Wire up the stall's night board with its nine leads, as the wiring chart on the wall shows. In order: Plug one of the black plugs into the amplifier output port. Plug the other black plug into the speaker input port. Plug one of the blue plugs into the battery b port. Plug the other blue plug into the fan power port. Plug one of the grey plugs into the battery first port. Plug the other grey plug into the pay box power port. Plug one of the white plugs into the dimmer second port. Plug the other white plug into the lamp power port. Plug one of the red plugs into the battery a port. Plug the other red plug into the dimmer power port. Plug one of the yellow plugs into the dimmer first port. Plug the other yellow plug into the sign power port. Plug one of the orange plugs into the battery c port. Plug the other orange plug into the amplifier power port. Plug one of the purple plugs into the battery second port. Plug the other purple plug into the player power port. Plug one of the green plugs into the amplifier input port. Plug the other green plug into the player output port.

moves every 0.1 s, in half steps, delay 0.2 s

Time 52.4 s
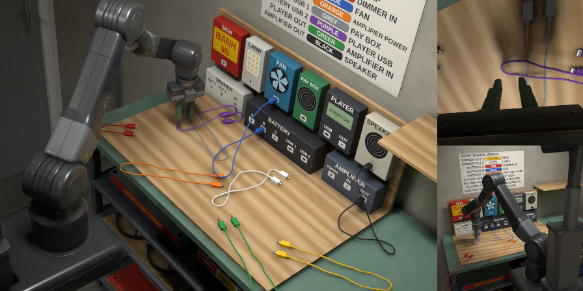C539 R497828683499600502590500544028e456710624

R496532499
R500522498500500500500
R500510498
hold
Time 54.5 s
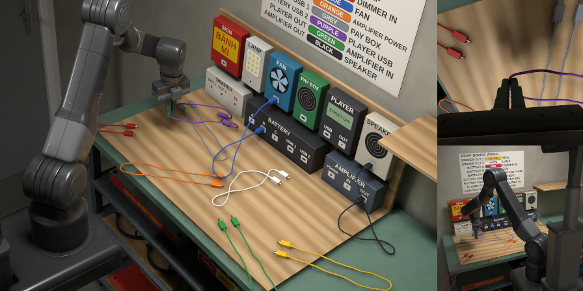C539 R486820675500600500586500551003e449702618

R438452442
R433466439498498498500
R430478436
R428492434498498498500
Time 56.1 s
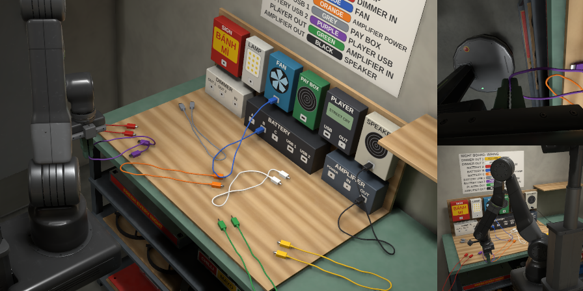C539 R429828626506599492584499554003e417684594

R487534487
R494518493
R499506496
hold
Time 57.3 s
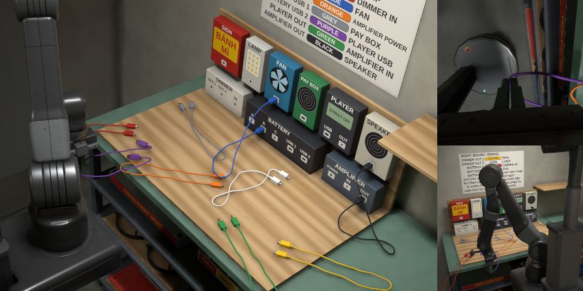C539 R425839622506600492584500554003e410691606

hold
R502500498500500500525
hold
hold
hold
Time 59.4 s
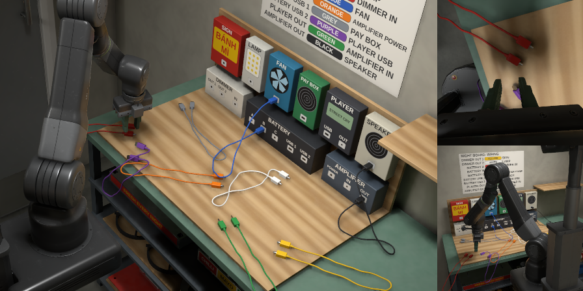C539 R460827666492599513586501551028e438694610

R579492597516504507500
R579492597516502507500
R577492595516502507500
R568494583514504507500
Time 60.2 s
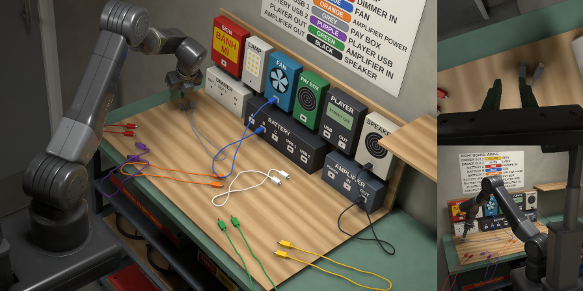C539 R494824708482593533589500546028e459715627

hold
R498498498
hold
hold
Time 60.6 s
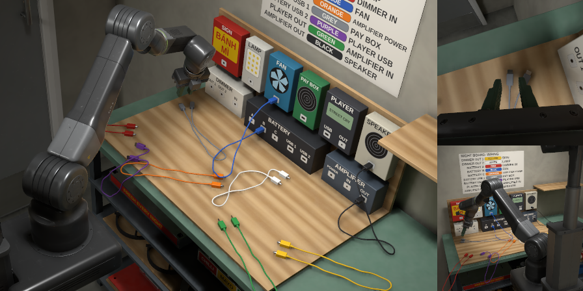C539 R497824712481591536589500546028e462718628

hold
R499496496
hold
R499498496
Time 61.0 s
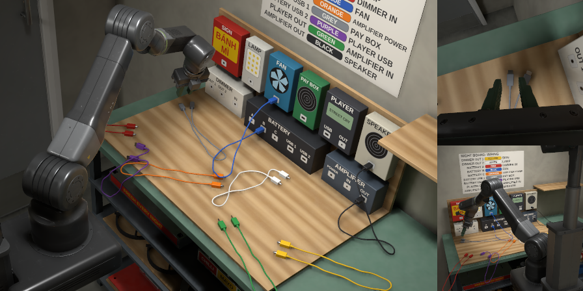C539 R497824712481591536589500546028e462718628

R499498496
hold
hold
hold
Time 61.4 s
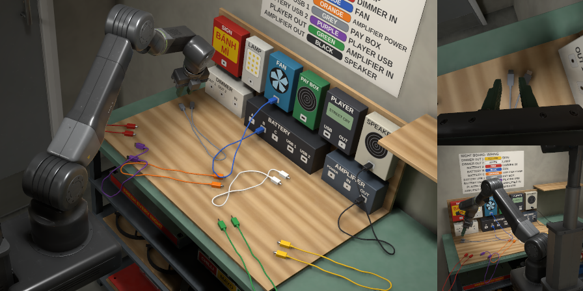C539 R497824712481591536589500546028e461718628

hold
hold
R499508496500504500493
R499522494500508500500
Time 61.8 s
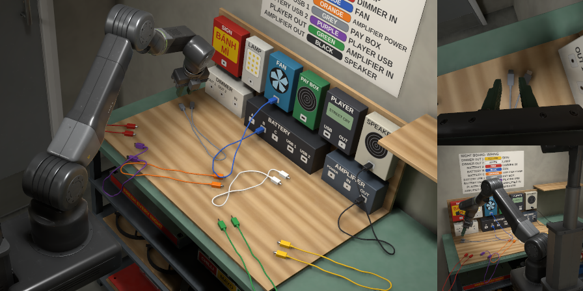C539 R497824712481591536589500546028e461718628

R499536494500510500500
R501544494502510500500
R501546494502506500500
R501538496500504500500
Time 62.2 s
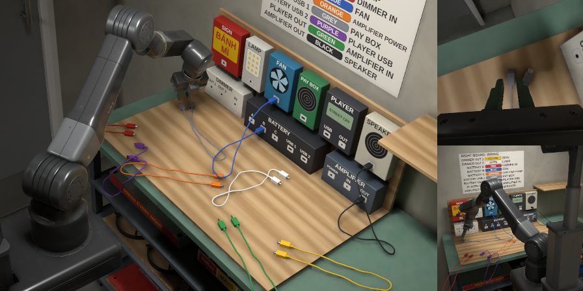C539 R497829711483591537591500542021e462719629

R499528496
R500516498
R500506498
hold
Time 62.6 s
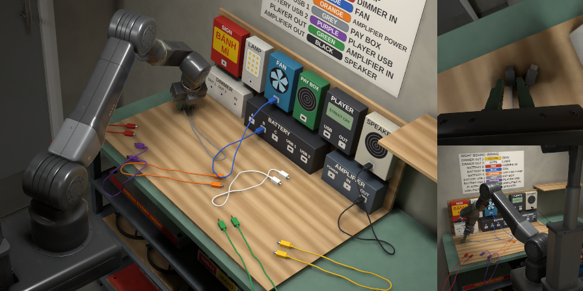C539 R497838711484591537592500539021e463723632

hold
hold
R500498498500500500479
hold
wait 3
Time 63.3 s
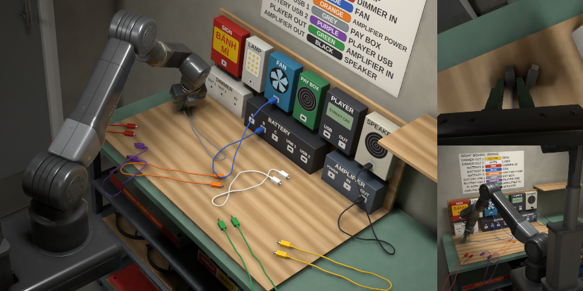C539 R497839711484591537592500539021e463724632

hold
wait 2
R501478496
R505454493500502500500
R513426483500508500500
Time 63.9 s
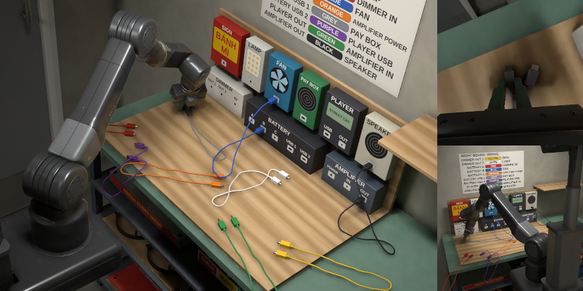C539 R497839711484591537592500539015e463724632

R524408470500514500500
R543410453500522500500
R560424437500530500500
R568434429500536500500
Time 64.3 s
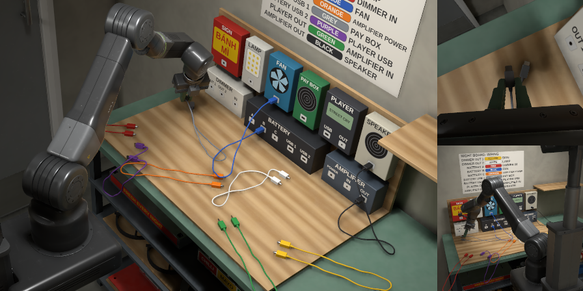C539 R500824708487591538594500533015e461715626

R570438427500538500500
R569440425500538500500
R571442422500538500500
R572448420500538500500
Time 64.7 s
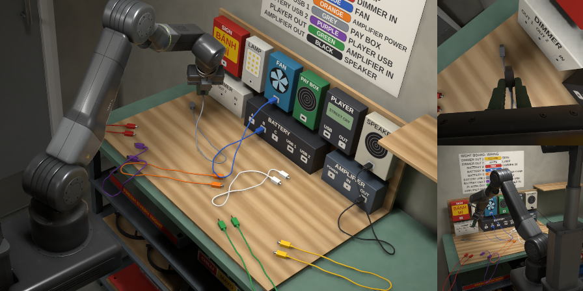C539 R514809693497591541600500507015e463703612

R574454420498540498500
R577466417498542498500
R579476414500542500500
R580490412500542500500
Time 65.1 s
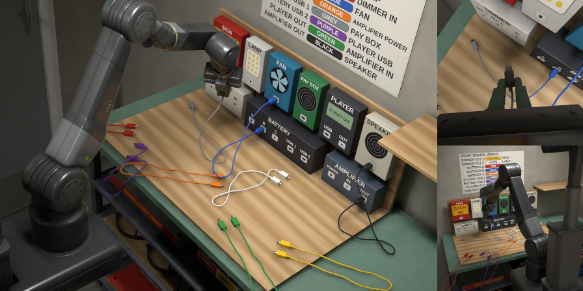C539 R531798676509591540597500477015e464696601

R580500410500544498500
R579514412500544498500
R575528415500542500500
R570550429500536500500
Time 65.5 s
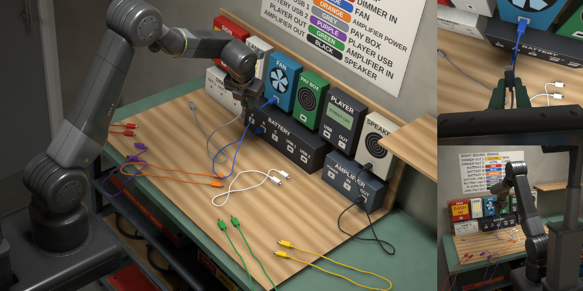C539 R549795656521591535585500447015e468694593

R562572449500528498500
R548592479498518498500
R536600504
R529592520500502498500
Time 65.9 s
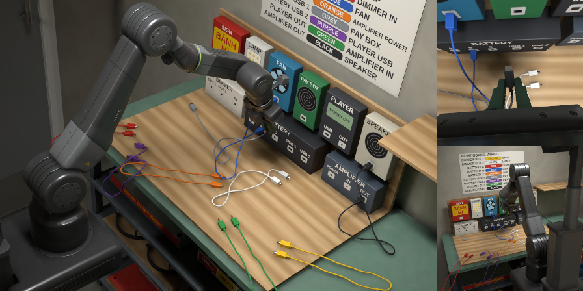C539 R565806641530591528567500426015e478699592

R526572525
R521546522
R516526517
R508512508
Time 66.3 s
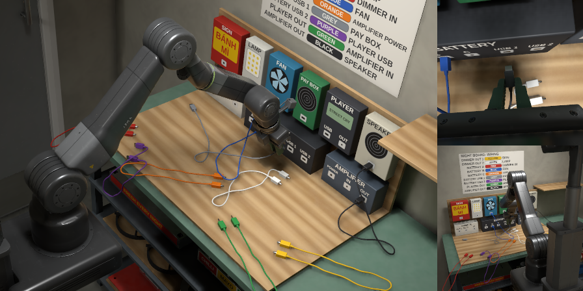C539 R572826644531592525564500423015e489712600

hold
hold
hold
hold
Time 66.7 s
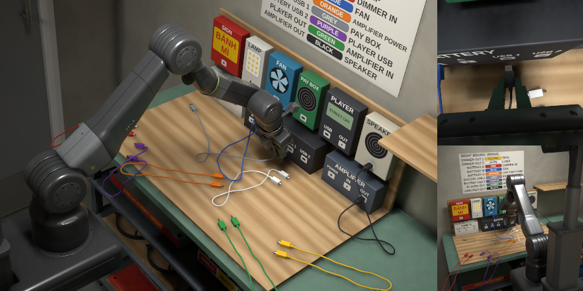C539 R575830646532591526564499423015e492716602

hold
R498498500
hold
R498498500
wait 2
R502498502
R505498503
R508498506
R510498508
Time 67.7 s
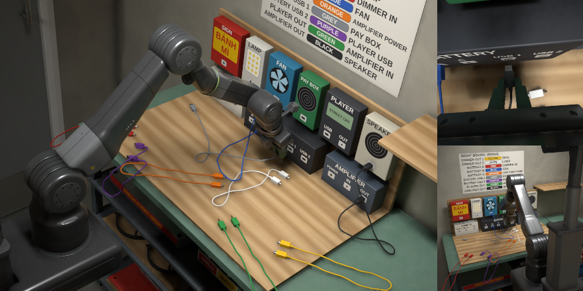C539 R575830647532591526564499423015e492716602

R513498511
R515498513
R516498515502500500500
R518498516
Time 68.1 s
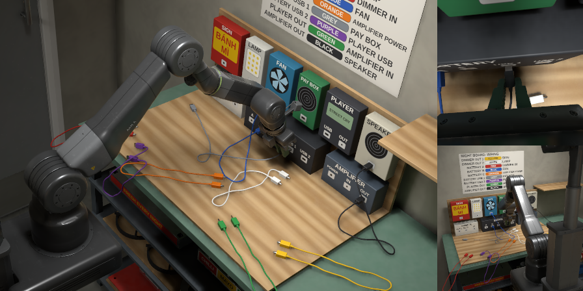C539 R577830649531592525564499423015e493718603

hold
hold
R505498503
R500498500
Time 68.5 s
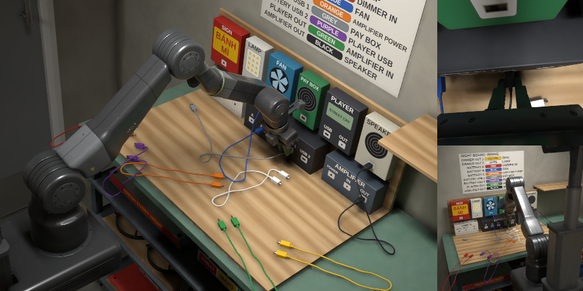C539 R579830650530592525564500423015e494721604

R498498498
hold
hold
R498496500500500500513
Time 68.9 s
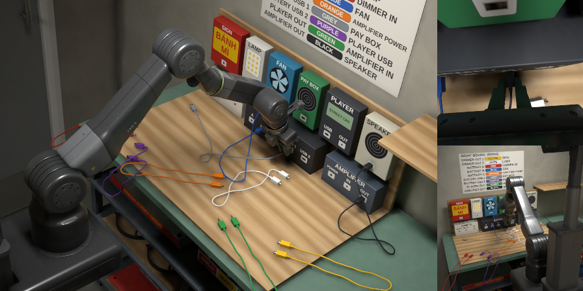C539 R579830650531591526564500423015e494720604

hold
hold
hold
hold
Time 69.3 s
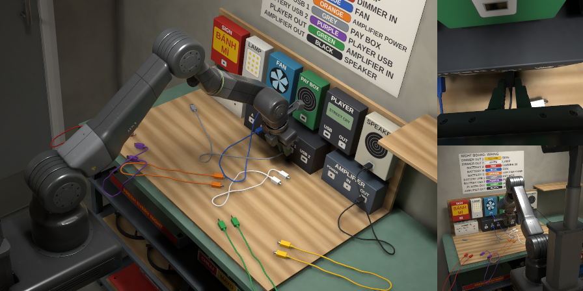C539 R579830650531592526564500423015e494720604

hold
R494492493
R484476485
R472450476
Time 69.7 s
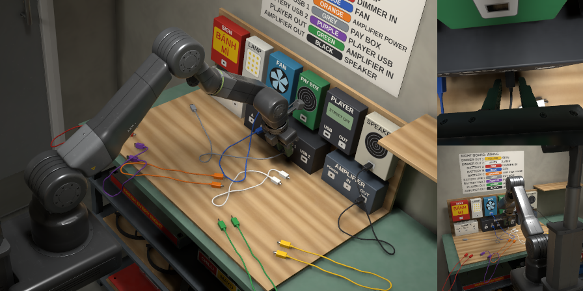C539 R579830650531591526564500423028e493719604

R462422470
R461402472500498500500
R463392482
R456398504500492500500
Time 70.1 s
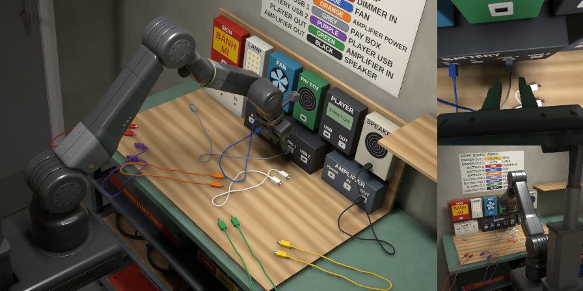C539 R572817645531591526564500423028e487710599

R442414534500480500500
R429436559500472500500
R421458577500468500500
R419476586500466500500
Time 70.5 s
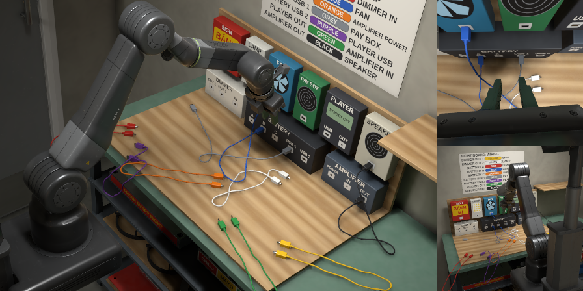C539 R561796648529591530572500431028e475697592

R420488588502464500500
R420502590502464500500
R421518588502464500500
R425536585502464502500
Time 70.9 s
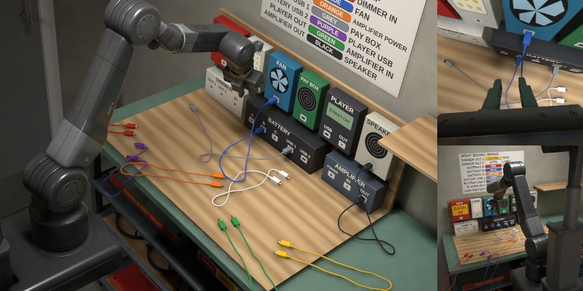C539 R544792668521591537588499452028e466694596

R428548580502468502500
R431556577502470500500
R434562572502470500500
R436566572502470500500
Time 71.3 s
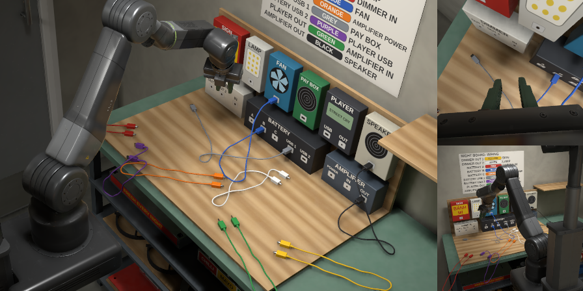C539 R527801687510591541597500476028e464699606

R437564574502470500500
R440558569502472500500
R448550559502476502500
R461538546500480502500
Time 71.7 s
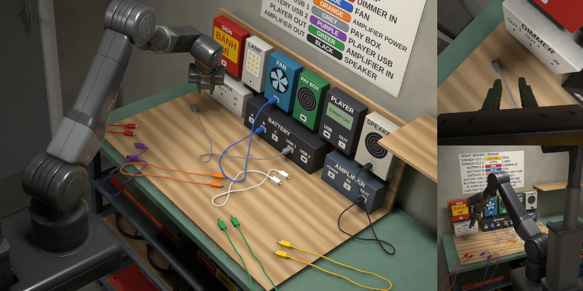C539 R513815704501590543600500499028e463708618

R474526530500486500500
R487512515502494500500
R495502503
hold
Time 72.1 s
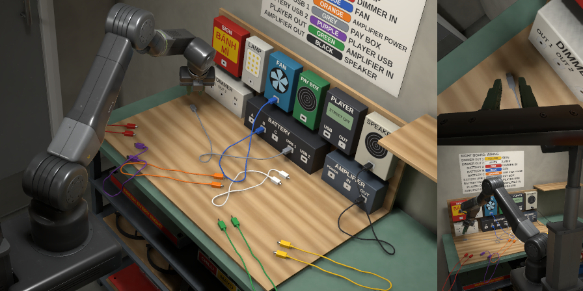C539 R506824713495590543599500512028e462716627

hold
hold
hold
R501498496
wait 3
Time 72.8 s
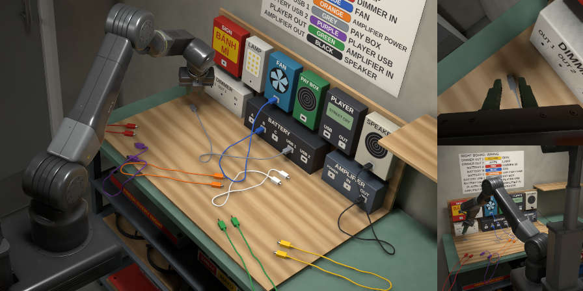C539 R506824713495590543599500512028e462717627

R501506496500490500500
R501516496500482500500
R501532496500476500500
R501544496500472500500
R503548495500478500500
